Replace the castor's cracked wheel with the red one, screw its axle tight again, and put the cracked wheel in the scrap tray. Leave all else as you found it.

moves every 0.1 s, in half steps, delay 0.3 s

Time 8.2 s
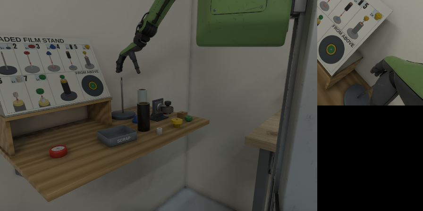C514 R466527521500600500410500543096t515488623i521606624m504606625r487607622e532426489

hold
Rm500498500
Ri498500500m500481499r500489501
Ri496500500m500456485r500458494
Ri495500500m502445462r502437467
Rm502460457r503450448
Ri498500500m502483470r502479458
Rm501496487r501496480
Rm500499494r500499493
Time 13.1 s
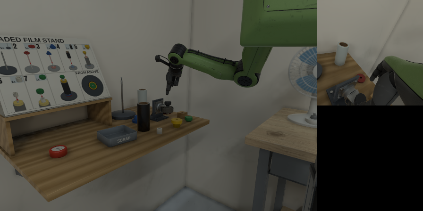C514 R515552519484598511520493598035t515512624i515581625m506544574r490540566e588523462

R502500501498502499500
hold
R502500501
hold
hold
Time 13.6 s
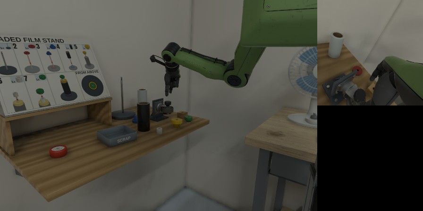C514 R516553519490599503529500596035t515512624i515581625m506544574r490540566e579524462

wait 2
R499506502500498500500
R498516503500496500500
R496530503500492500500
R496540503500488500500
R496544503500488500500
R498540503500488500500
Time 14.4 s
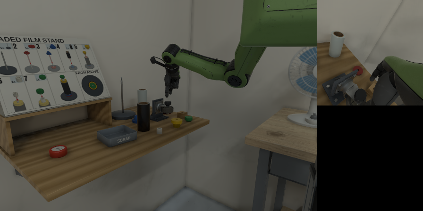C514 R515555520490599503527500596035t515512624i515581625m506544574r490540566e579524462

R499530502500492500500
R500518500500496500500
R499508497
hold
hold
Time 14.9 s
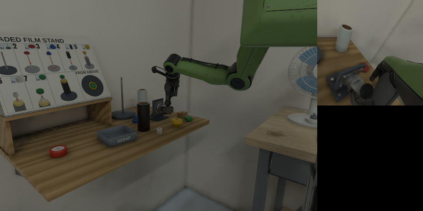C514 R515565521490599502518500598035t515512624i515581625m506544574r490540566e581526460

hold
hold
hold
R498498499
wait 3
R499500502502500501500t500506500i500495500
hold
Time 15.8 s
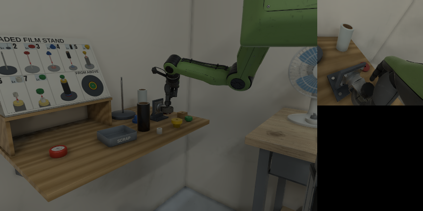C514 R515566520490599502518500598035t515512624i515581625m506544574r490540566e581526459

hold
Rt500504500i500496500
hold
Rt500503500i500496500
Rt500503500i500497500
Rt500503500i500497500
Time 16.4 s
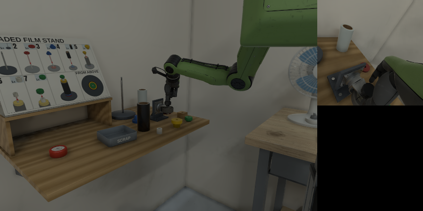C514 R515566520489599502518500598026t516519624i515575625m506544574r490540566e581526459

Rt500504500i500497500
Ri500497500
Rt500499500i500497500
R498500499500498500500i500497500
R498500499498492495500i500497500
R498500499499482486500t500506499i500496499
R496500500499466477500t501519496i502484496m500500497r500500498
R492500498500452470500t502530491i504474491r500500497
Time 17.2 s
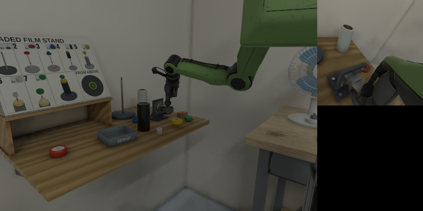C514 R515566520490599502516500599020t516521624i515569625m506544574r490540566e581526459

R492500498502446467500i504474490m500500497r500500497
R492500498506442469500t500529490i505471489m500500497r500500497
R492502498509442471500t498530489i506468487m500500497r500500497
R493502496510444474500t494530489m500500497r500500497
R493502496509456480500m500500497r500501497
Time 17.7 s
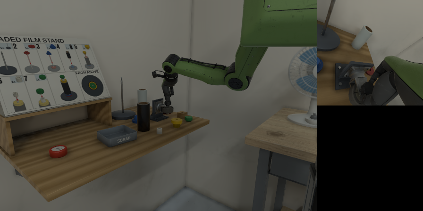C514 R515566520513599503479500598014t521526624i515567625m506544571r490540563e579526459

R495502497507470488500t492529489i506468486m500500497r500501497
R497502498504484493500
Rm500500497r500501498
hold
hold
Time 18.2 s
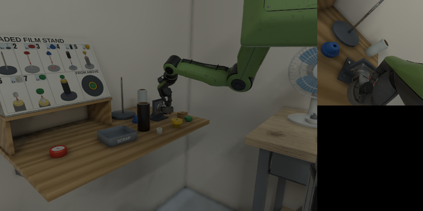C514 R514566520527594519444500583014t520527624i515568625m506544566r490541558e581527458

Rt499531488i505469487m500501499r500501499
R500500500500500500500
Rt499516495i502484495
Rt501500500i501500500m500499501r500499501
R500500500500500500500t501499500i501502500
Rt501498500i501503500
Rt500497500i500503500
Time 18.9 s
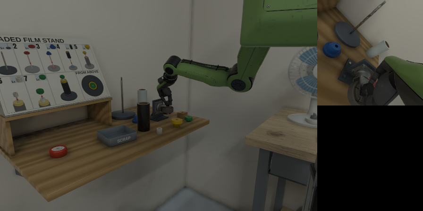C514 R514566520527594519443500582016t515525624i515567625m506545563r490543556e581527458

Rt500492500i500508501m500500502r500499502
R503500495499504502500t499489500i499511500m500500506r500499505
R508498486498508503500m500500506r500499506
R505498475497508505500t500496500i500504500m500500506r500499506
R495498468497504505500t500499500m500500505
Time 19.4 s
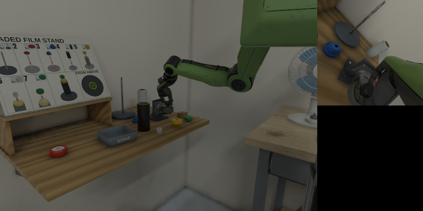C514 R514566520527594519443500582026t516518624i516575625m506543565r490541558e581527458

R493498464495502504500r500500503
R499500465494506506500
R509502468496510507500
R520500472496514507500i500494500
R529500482497520505500i499493500
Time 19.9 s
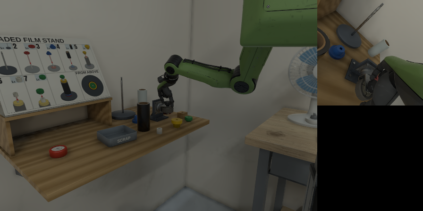C514 R514565513523596515447500585038t515512624i515585625m506543574r490540565e583529456

R532502495495526504500i498490500
R535502511495532504500i496491499
R529500526497534505500i496499499
R518502533499528506500i496505500
R501504535499516502500i497509501
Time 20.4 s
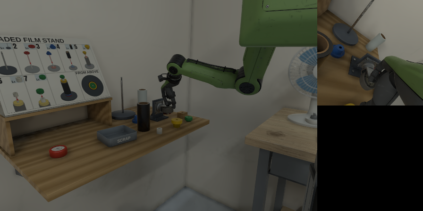C514 R518565507519598508461500592033t515512624i517576625m506543574r490540566e587529455

R488502534i498512501
R476502530500498500500i499513501
R466502520499492502500i499512500
R462500506500486500500i501507500
R468498491500484500500i502502500
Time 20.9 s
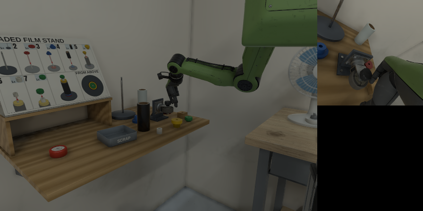C514 R521565514517598504477500597033t515512624i513577625m506543574r490540566e586527458

R478496481500484500500i502498500
R490498476500488500500i501495500
R499500472500490500500i501495500
R509502471i501494500
R519500474500500500500i500493500
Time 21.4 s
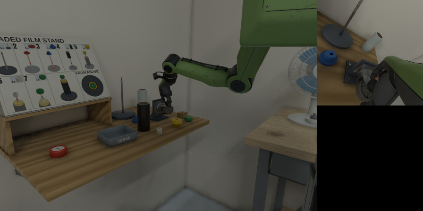C514 R513565514516598506465500594038t515512624i515587625m506543574r490540566e581528457

R527500481500506500500i499492500
R534502492498514499500i498490500
R537502507498518499500i497493500
R534500521500520500500
R522502531500518500500i497505500
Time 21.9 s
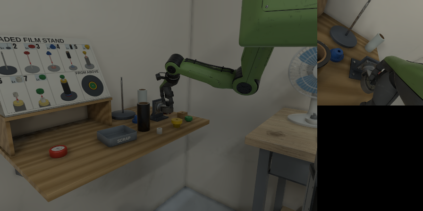C514 R515565507515599507464499593035t515512624i518581625m506543574r490540566e585530455

R506504535498514499500i497509500
R491502536i498512500
R479502534500498500500i499514500
R468500524500492500500i499513500
R463500509500488500500i500508500
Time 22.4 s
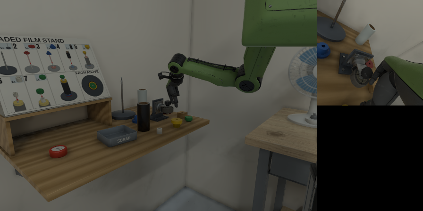C514 R521565512517599504477500597030t515512624i514571625m506543574r490540566e587528457

R467498493500484500500i501503501
R478498483500484500500i502499501
R489498478500486500500i502495500
R497500473500490500500i501494500
R505502471i501493500
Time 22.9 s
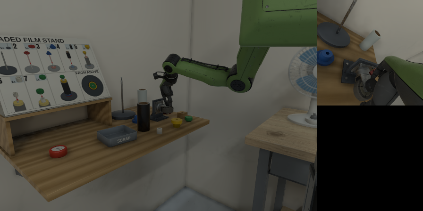C514 R513565515516598505468500595039t515512624i514588625m506543574r490540566e581528458

R516502472i500493500
R526500478500506500500i500491500
R535500487500512500500i498490500
R537502503498516499500i497491499
R533502519499518497500
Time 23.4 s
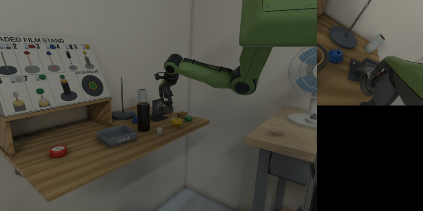C514 R513565509515599507462499593038t515512624i517587625m506543574r490540566e584529455

R523502529499518497500i497503500
R508502534500516500500i497508501
R494502536i498512501
R483502534500502500500i499515501
R471502527500494500500i499516501
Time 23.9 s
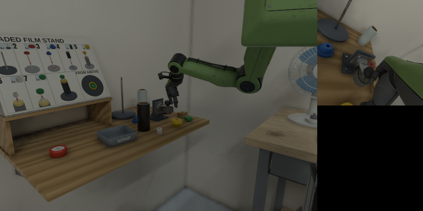C514 R521565510517598505475500597029t515512624i515569624m506543574r490540566e588528456

R460500514500488500500i500512500
R462500499500484500500i502505500
R474496485500484500500i502499500
R488498477500486500500i501495500
R497500473500490500500i501494500
